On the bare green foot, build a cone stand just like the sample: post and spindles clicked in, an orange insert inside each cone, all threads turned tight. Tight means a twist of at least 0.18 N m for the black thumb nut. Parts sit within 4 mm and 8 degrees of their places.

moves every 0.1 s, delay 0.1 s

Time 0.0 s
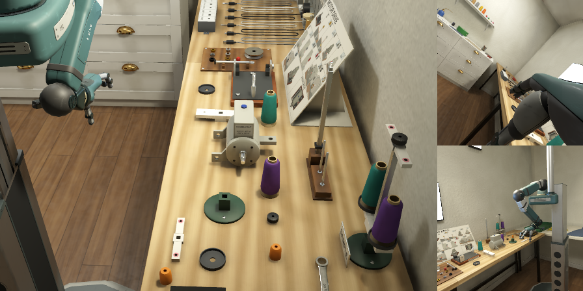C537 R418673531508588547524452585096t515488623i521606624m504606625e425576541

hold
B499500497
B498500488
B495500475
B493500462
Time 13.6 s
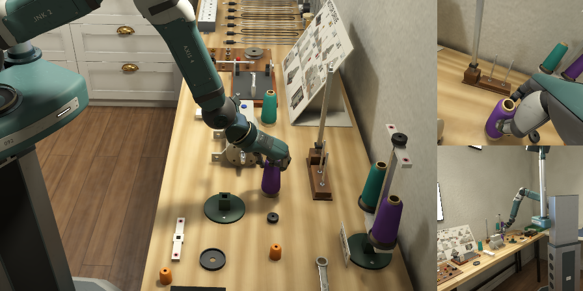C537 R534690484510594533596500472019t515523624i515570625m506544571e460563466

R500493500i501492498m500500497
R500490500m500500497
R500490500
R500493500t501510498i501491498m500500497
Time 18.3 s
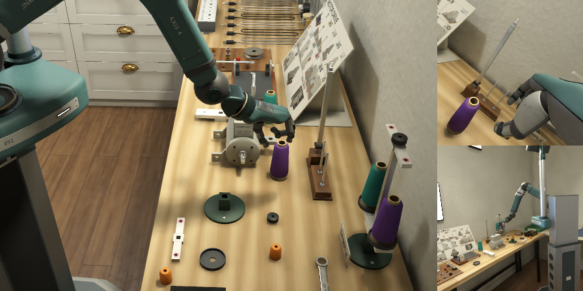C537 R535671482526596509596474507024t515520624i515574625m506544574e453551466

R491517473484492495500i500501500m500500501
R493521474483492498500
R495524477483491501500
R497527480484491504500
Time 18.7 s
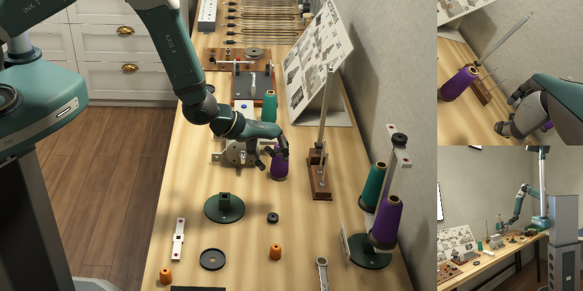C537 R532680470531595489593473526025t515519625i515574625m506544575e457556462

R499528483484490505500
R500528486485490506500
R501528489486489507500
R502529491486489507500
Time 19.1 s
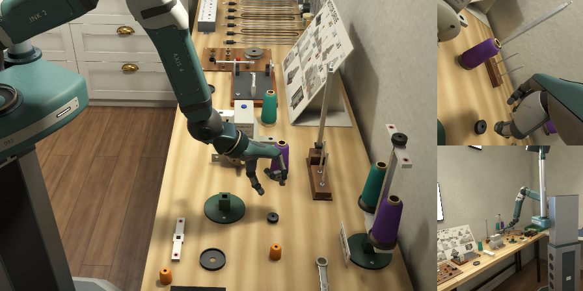C537 R532693463525592470588491547025t515519625i515575625m506544575e461563460

R502528493487489504500
R502525495489490502500
R501515497493494501500
R500505499
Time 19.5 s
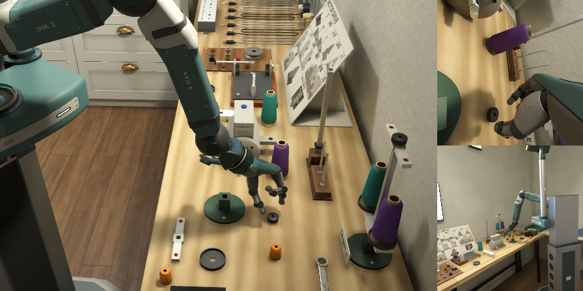C537 R533702461527588462582500557025t515519625i515575625m506544575e465572460

hold
hold
R500500500500500500500
hold
R500504500
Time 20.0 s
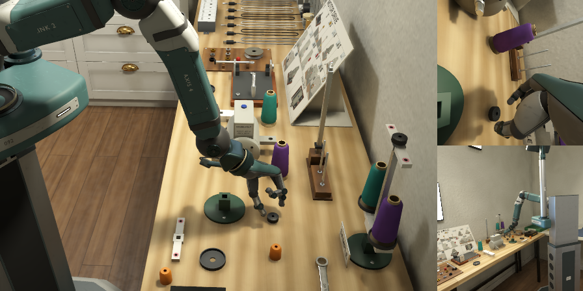C537 R533702461527588461582500557025t515519625i515575625m506544575e465572460

R501511498
R502516497
R502516497500501500500
R501512498
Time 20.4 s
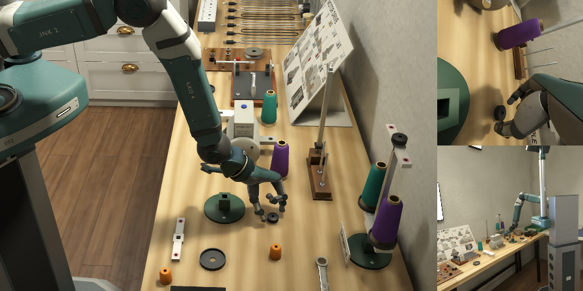C537 R534708460526588461582501557025t515519625i515575625m506544575e466577460

hold
hold
Rt500505500i500496500
hold
Rt500505500i500496500
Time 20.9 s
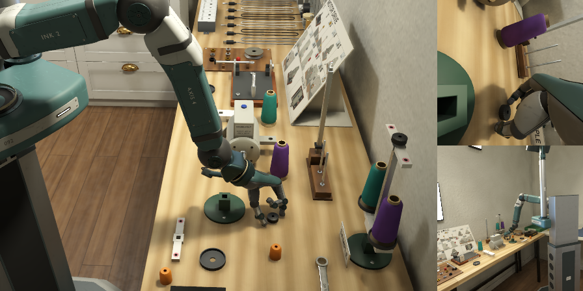C537 R534709460526588461582500557022t515521625i515573625m506544575e467578459

Rt501505500i500496500
Rt501505500i500496500
Rt501505500i500496500
Rt500505500i499496500
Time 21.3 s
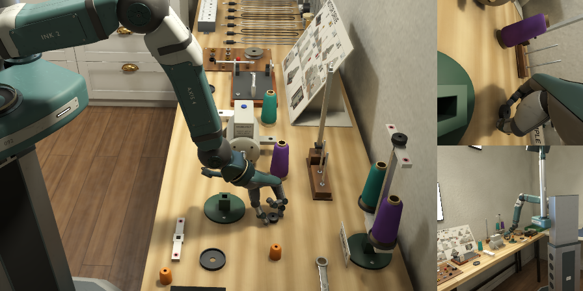C537 R534709460526588461582500557015t515526625i516568625m506544575e467578459

Rt500501500i499500500
Rt501504499i501497499m500500499
Rt501508497i501493498m500500497
Rt501511497i501490498
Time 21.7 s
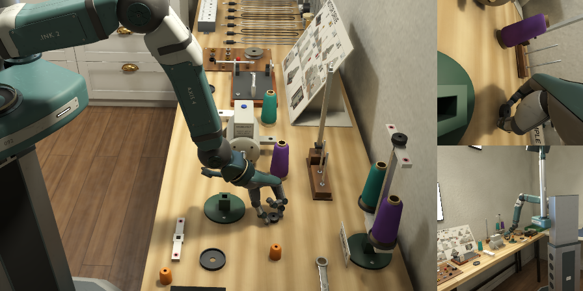C537 R534709460526588461582500557013t515528625i515568625m506544574e467578459

R500497501i501491498m500500497
R500493501t501506499i501494499m500500497
R500490500m500500497
R500490500m500500497
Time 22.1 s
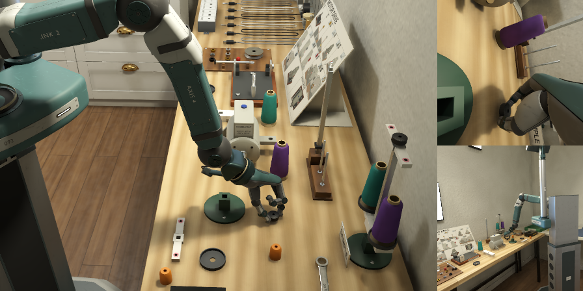C537 R534707460526588461582500557012t515529624i515567625m506544570e466576460

Rt500504499i500495499m500500497
R500498500t500503499i500496499m500500497
hold
Rt500504499
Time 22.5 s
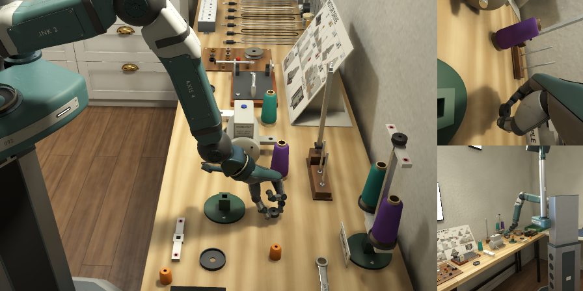C537 R534705460526588461582500557013t515528624i515567625m506544566e466575460

R498500498i501497499
R492500488500502500500
R484499475500505500500
R478498464500507499500
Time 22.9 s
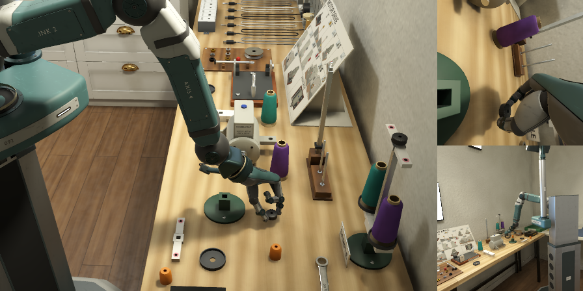C537 R529705453525588460585500553012t515528624i516567625m506544566e465573457

R475497457500509500500
R475498453500510500500
R477499453500510500500m500500501
R481504458500509500500
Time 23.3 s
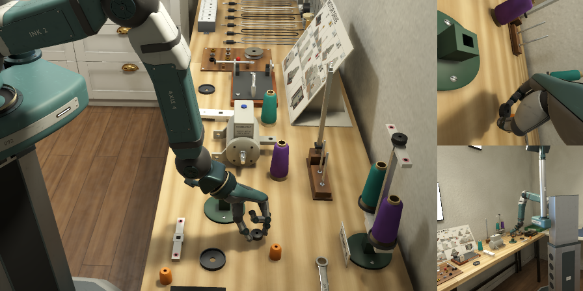C537 R521704436520588458591500542012t515528624i516567625m506544566e464570446

R486510467500507500500
R492513480500504500500
R497511492
R499506498
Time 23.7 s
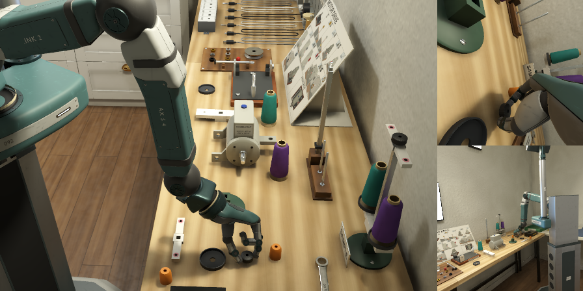C537 R517709427517588456594500535012t515528624i516567625m506544567e464574440

hold
hold
Rt500502500i500498500
Rt500499500i500499500
Rt500498500i500502500
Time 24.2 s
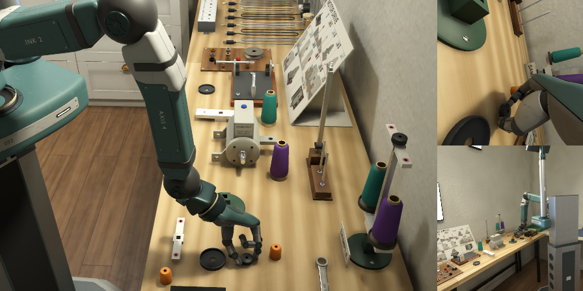C537 R517709427517588456594500535013t515528624i516568625m506544567e464574440

Rt500496500i500504500
Rt500492500i500507500m500500502
Rt501492500i500507500m500500504
Rt501495500i500506500m500500505
